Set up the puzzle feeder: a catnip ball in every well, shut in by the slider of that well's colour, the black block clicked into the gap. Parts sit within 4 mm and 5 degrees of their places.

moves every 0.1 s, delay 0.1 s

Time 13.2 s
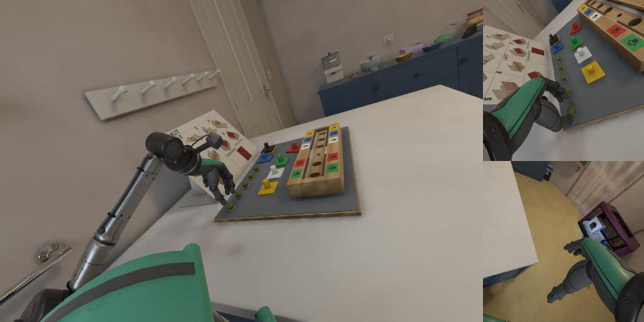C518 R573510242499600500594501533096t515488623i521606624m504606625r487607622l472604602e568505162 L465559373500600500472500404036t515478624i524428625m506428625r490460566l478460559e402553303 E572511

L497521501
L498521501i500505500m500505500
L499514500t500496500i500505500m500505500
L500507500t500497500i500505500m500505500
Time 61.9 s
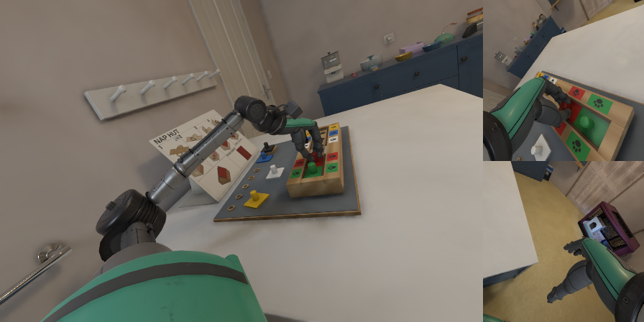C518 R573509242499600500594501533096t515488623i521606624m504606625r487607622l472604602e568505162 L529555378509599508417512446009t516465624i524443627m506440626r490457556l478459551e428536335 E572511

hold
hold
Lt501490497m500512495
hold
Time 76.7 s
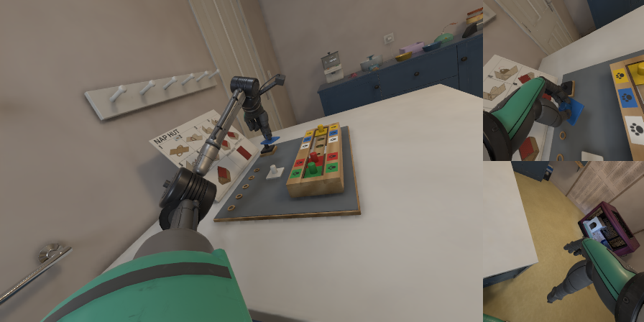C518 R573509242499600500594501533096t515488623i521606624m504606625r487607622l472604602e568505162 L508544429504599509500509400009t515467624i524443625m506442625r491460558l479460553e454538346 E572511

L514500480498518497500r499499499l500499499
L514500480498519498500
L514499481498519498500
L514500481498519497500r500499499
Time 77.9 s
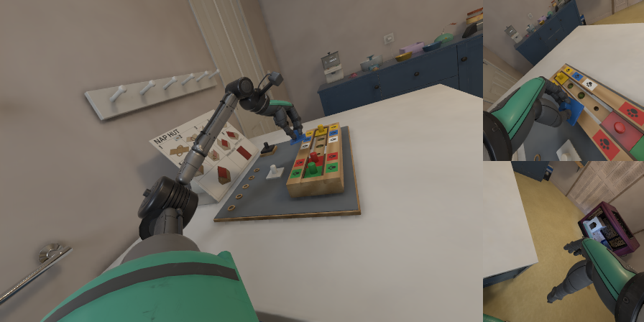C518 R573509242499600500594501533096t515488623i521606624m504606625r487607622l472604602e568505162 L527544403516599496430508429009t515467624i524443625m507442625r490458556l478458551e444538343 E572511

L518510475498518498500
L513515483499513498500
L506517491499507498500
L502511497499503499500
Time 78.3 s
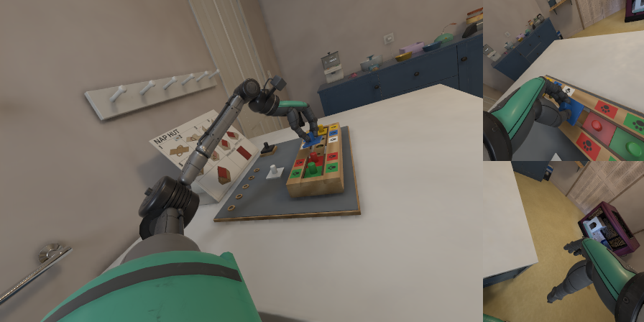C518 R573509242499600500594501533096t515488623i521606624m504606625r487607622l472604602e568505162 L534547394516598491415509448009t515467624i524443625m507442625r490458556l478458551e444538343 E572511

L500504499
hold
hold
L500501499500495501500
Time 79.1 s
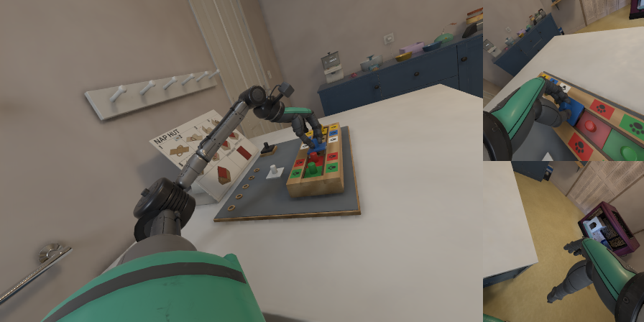C518 R573509242499600500594501533096t515488623i521606624m504606625r487607622l472604602e568505162 L535552393516598491418508443009t515467624i524443625m507442625r490458556l478458551e442538342 E572511

L496502501
L499501500501500504500
L502503500502500509500
L505505501503500509500
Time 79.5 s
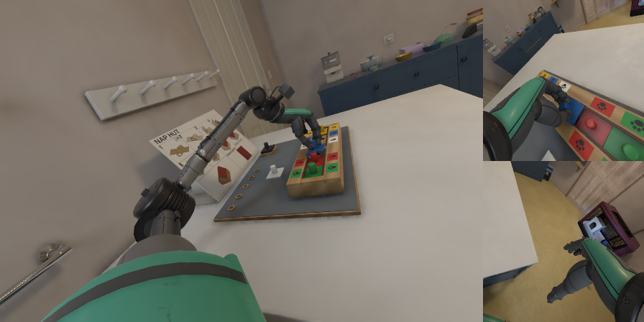C518 R573509242499600500594501533096t515488623i521606624m504606625r487607622l472604602e568505162 L534552393512599491418505444009t515467624i524443625m507442625r490458556l478458551e442538342 E572511

L504505502505500505500
L502503500508501500500
L500503498511500497500
L500502499509500496500
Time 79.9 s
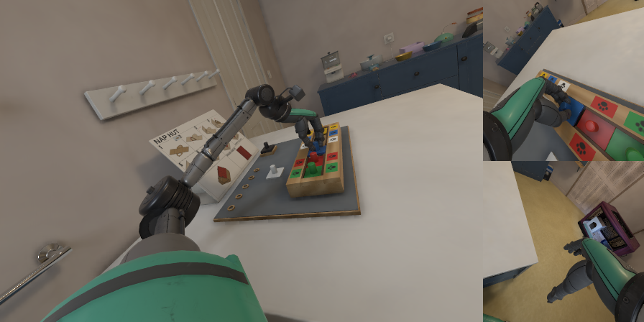C518 R573509242499600500594501533096t515488623i521606624m504606625r487607622l472604602e568505162 L536555394507600500417505444010t515467624i524443625m507442625r490458556l478458551e445538343 E572511

L501502501506500497500
hold
L501500501501500499500
hold
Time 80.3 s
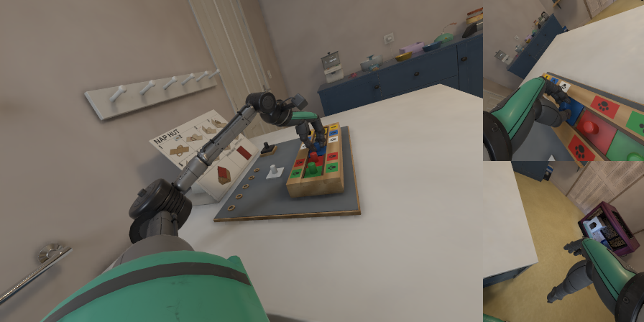C518 R573509242499600500594501533096t515488623i521606624m504606625r487607622l472604602e568505162 L536555394510599507418512445010t515467624i524443625m507442625r490458556l478458551e440538341 E572511

hold
L502499507
L506499515t502486496i498508497m499506498r500499500
L511499524
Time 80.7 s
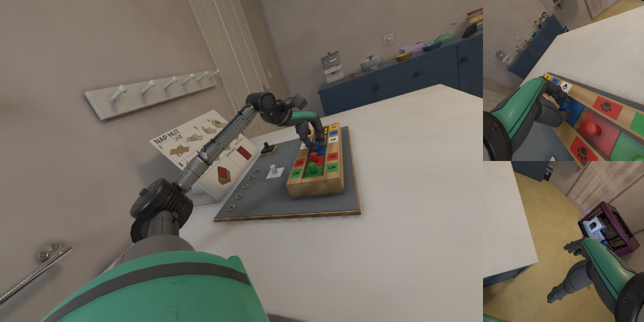C518 R573509242499600500594501533096t515488623i521606624m504606625r487607622l472604602e568505162 L537555396510599507418513445010t515467624i524443625m507442626r490458556l478458551e441538342 E572511

L514499530
L515499533501500500500
L515499533
L515499532
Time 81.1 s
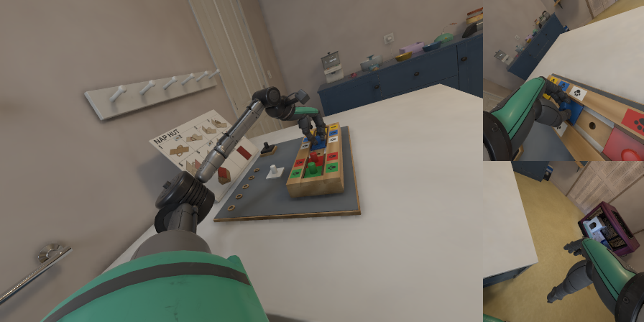C518 R573509242499600500594501533096t515488623i521606624m504606625r487607622l472604602e568505162 L542555408510599507417512445009t515467624i524443625m506442626r490457556l478458551e452540345 E572511

L514499529
L511499523
L507499515
L503499508
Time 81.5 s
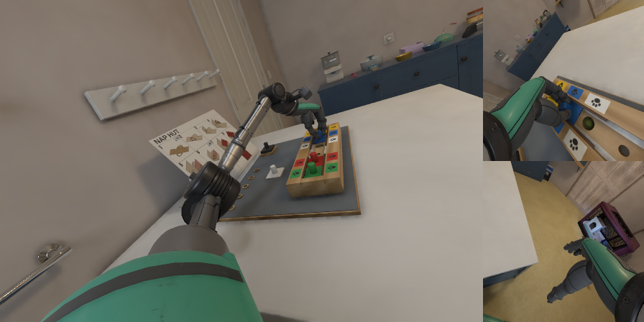C518 R573509242499600500594501533096t515488623i521606624m504606625r487607622l472604602e568505162 L547556419510599507417513445009t515467624i524443625m506442626r490457556l478458551e467540347 E572511

hold
hold
Lt502490497i498506498m500504498
Lt501493498i499505498m500503498
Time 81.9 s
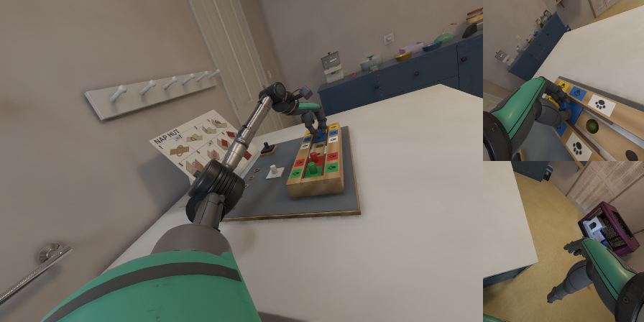C518 R573509242499600500594501533096t515488623i521606624m504606625r487607622l472604602e568505162 L548555421510599508418513445010t515467624i524443625m506442626r490457556l478458551e470540347 E572511

L500498500t500497499i500502499m500501499
Lt500501500i501500500m500499500
Li500499500m500499500
Lt500501500i500498500m500498500
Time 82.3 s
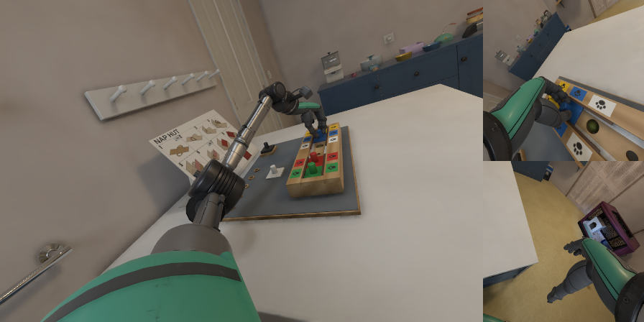C518 R573509242499600500594501533096t515488623i521606624m504606625r487607622l472604602e568505162 L548555421510599508418513445013t515469625i524442626m506441626r490457556l478458551e470540347 E572511

Lt500502500i499497500m500497500
L499499499t500505500i499493500m500493500r500501501l500501501
L499497499t500510500i500488500m500488500r500502504l500501504
L499494500i500489500r500501503l500501503
L499488499t500505500r500501507l501502504
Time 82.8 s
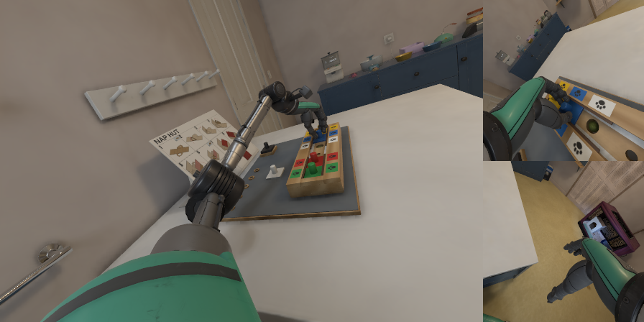C518 R573509242499600500594501533096t515488623i521606624m504606625r487607622l472604602e568505162 L548554420511599508418513445029t515476625i524432625m506432626r490459559l478460554e470540347 E572511

L496482498500499500500r500501505l501502503
L484480494499495500500r500501505l501501503
L471482489498490501500
L461489485498485502500r500500502l500500502
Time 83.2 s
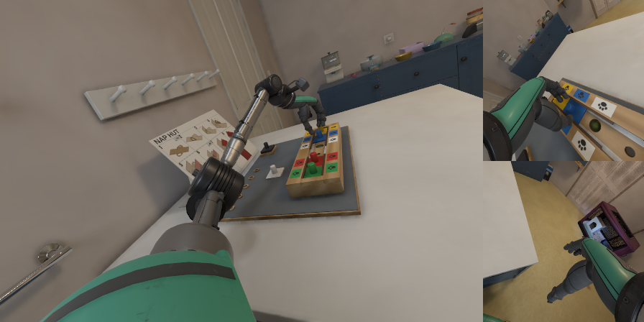C518 R573509242499600500594501533096t515488623i521606624m504606625r487607622l472604602e568505162 L545549419510599508419513443036t515479625i524428626m506428626r490460564l479461557e469539347 E572511

L459495484497483502500
L460499484497483502500
L462500484497483502500
L462500485497482502500
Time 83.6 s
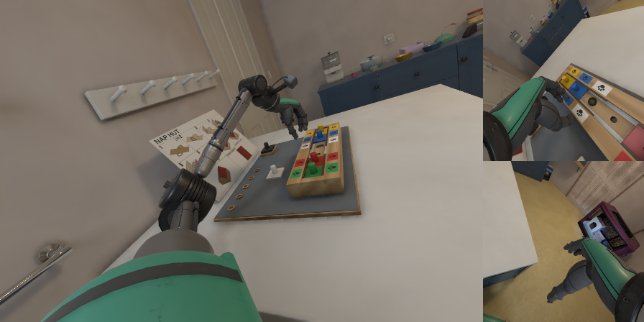C518 R573509242499600500594501533096t515488623i521606624m504606625r487607622l472604602e568505162 L529546413506600506434509426036t515479625i524428626m506428626r490460566l479461559e452539345 E572511

L462500485496482502500
L461500485496483502500e473500490
L460502484497483502500e474502489
L464511486497484502500e473501487
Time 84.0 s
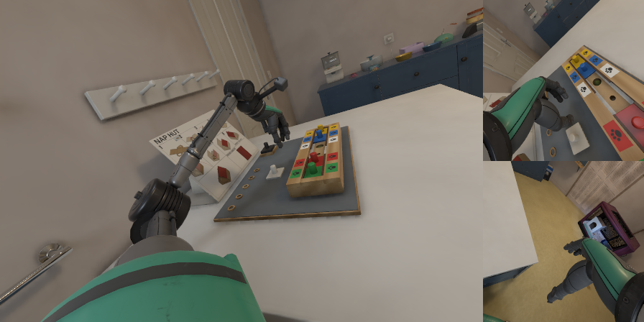C518 R573509242499600500594501533096t515488623i521606624m504606625r487607622l472604602e568505162 L514546407503600503454504411036t515479625i524428626m506428626r490460566l479461559e439537341 E572511

L471520489497487502500
L483523493498492501500
L493520497499496501500
L499512500
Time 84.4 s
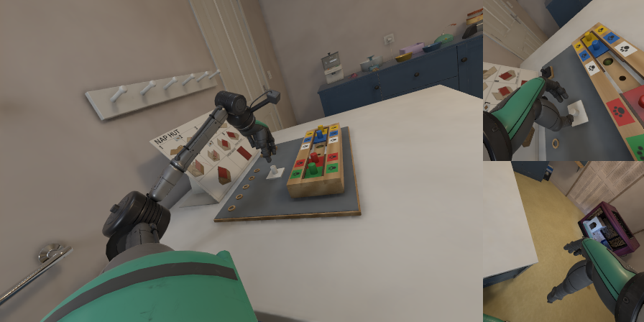C518 R573510242499600500594501533096t515488623i521606624m504606625r487607622l472604602e568505162 L502553402501600501471501404036t515479625i524428626m506428626r490460566l479461559e429538336 E572511

L500504500
L499500500
hold
hold
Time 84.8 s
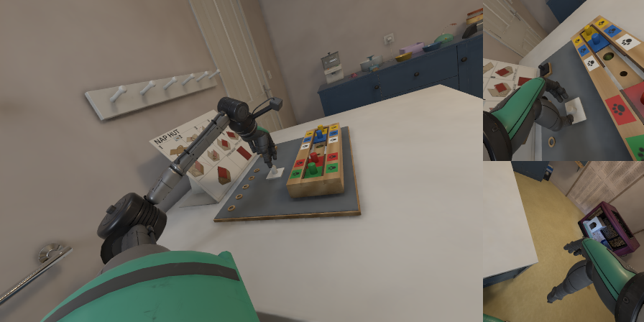C518 R573510242499600500594501533096t515488623i521606624m504606625r487607622l472604602e568505162 L502556402500600500472500404036t515479625i524428626m506428626r490460566l479461559e428537335 E572511

hold
L500509499t500494500i500506500m500506500
L500517498
L499519499m500506500
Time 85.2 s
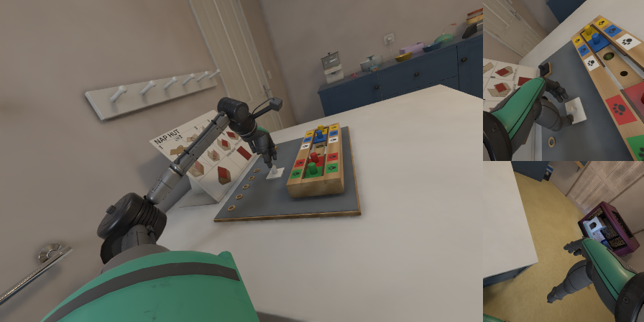C518 R573510242499600500594501533096t515488623i521606624m504606625r487607622l472604602e568505162 L501559402500600500472500404031t515476625i524430626m506430626r490460566l479461559e426537334 E572511

L499513500t500495500i500506500m500506500
L500506500t500495500i500506500m500506500
Lt500495500i500506500m500506500
L500500499t500495500i500506500m500506500
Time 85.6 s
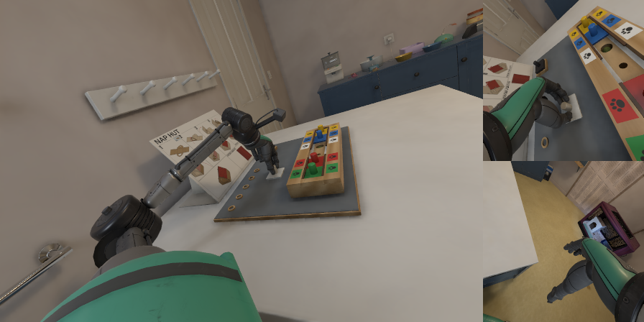C518 R573510242499600500594501533096t515488623i521606624m504606625r487607622l472604602e568505162 L501563401500600500472500404019t515471625i524437626m506437626r490460566l479461559e425537333 E572511

Lt500495500i500506500m500506500
Lt500499500i500506500m500501499
L500498500t500496498i499502499m500503498
L500492500t501490497i499504498m500505497r500500498l500499499
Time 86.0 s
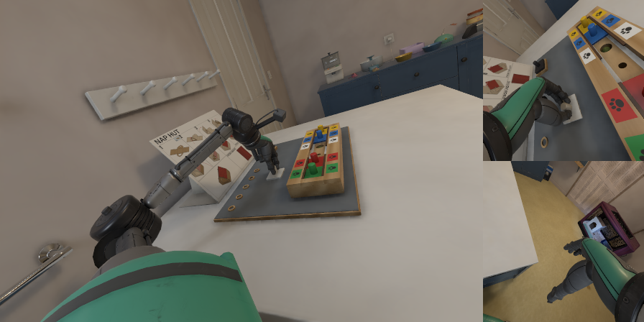C518 R573510242499600500594501533096t515488623i521606624m504606625r487607622l472604602e568505162 L501563401500600500472500404012t515469625i524442626m506441626r490460566l479461559e425537333 E572511

L500482500t501485495i499505497m500506497r500500497l501499497
L500469500t501489497i499504498m500505498
L501460500499500499500r500500497
L510461498497500499500i499505498r500500497l500500498
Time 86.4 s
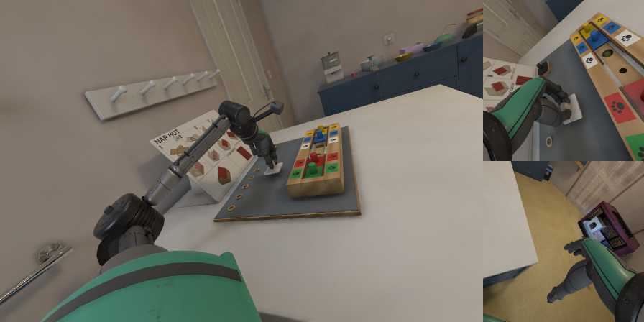C518 R573510242499600500594501533096t515488623i521606624m504606625r487607622l472604602e568505162 L501557401500600500472500404010t515467624i524442625m506442625r490460563l479461557e427537334 E572511

L520469495496501499500t501489497l500500498
L534483492495502499500r500500497l500500498
L544493490494502498500t501488496m500506497r500500497l500499498
L550499488493502498500i498506498l500499498
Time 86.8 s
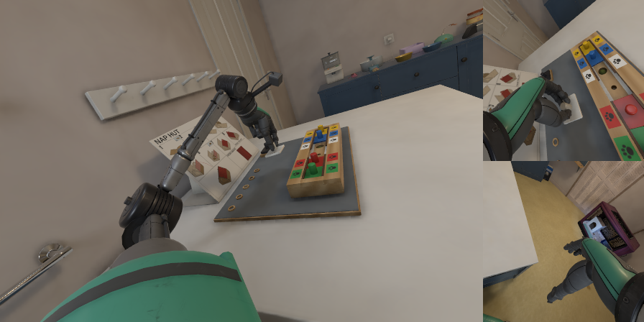C518 R573510242499600500594501533096t515488623i521606624m504606625r487607622l472604602e568505162 L509544399502600495471496404010t516467624i524442625m506442625r490460560l479460554e438537341 E572511

L550500488493502498500r500499497l500499498
L545505489494502498500
L537511490496502498500t501487496l500499499
L523515494498501498500r499499499l500499499
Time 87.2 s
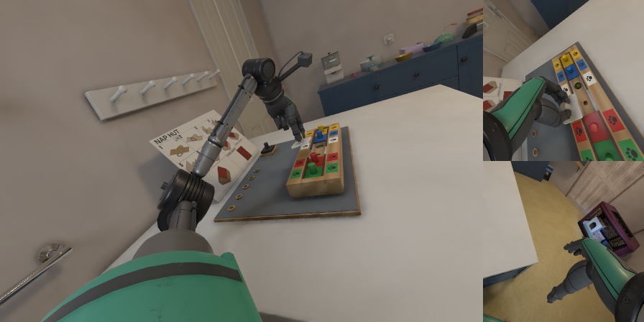C518 R573510242499600500594501533096t515488623i521606624m504606625r487607622l472604602e568505162 L529544395504599485468487406010t516467624i524442625m506442625r491459557l478459552e455538346 E572511

L510515497499500499500
L502510499t501486496i499507498m500507498r499499499
Lr500498499
hold
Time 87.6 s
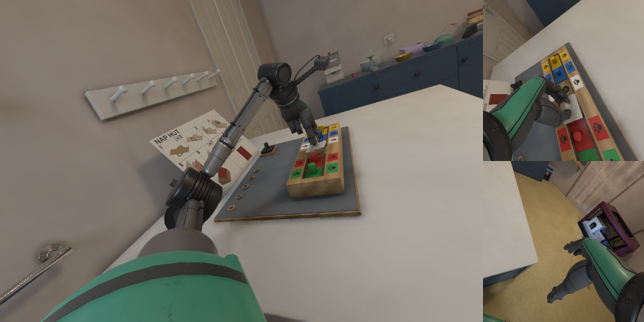C518 R573510242499600500594501533096t515488623i521606624m504606625r487607622l472604602e568505162 L535550393505598483467485407010t516467624i524442625m506442625r490458556l478458551e457539346 E572511

Lm499507497
L499500500
L500502501499498500500
L500504501498496501500
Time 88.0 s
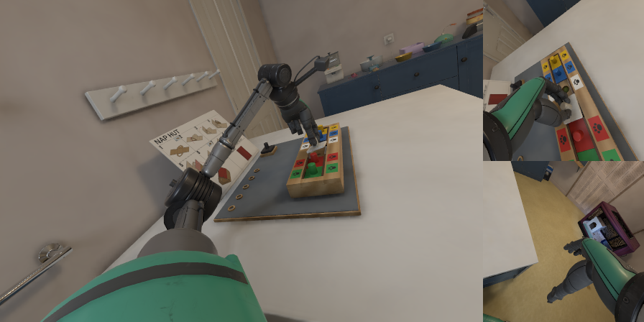C518 R573510242499600500594501533096t515488623i521606624m504606625r487607622l472604602e568505162 L535550393505598483467485407009t516466624i524442625m506442626r490457556l478458551e457540346 E572511

L500505500499496501500
L499504500
L498502501
L497501501500501501500
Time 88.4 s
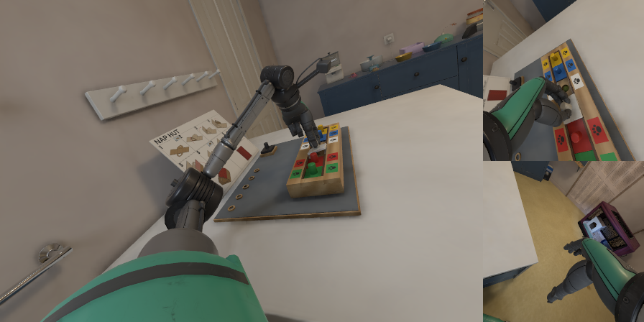C518 R573510242499600500594501533096t515488623i521606624m504606625r487607622l472604602e568505162 L535552393505598482471484406009t516466624i524442625m506442626r490457556l478458551e457540346 E572511

L499502500501501505500
L502503500502501508500
L505504501504500508500t501489496i498506498m500506497
L505504501506500505500t500491497i499505498m500505497
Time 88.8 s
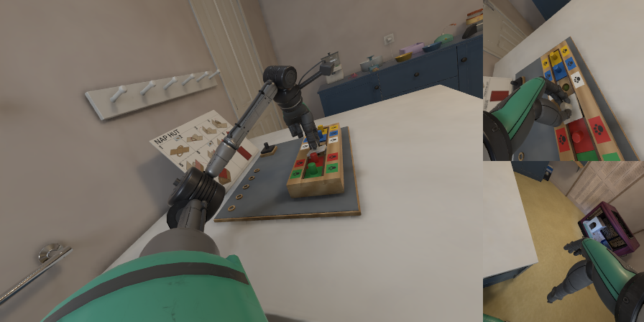C518 R573510242499600500594501533096t515488623i521606624m504606625r487607622l472604602e568505162 L535553393499598483471483406009t516466624i524442625m506442626r490457556l478458551e459540347 E572511

L502504500508500500500
L500503499510500497500m500505498
L500502499509500496500t501490497
L501501500506500497500
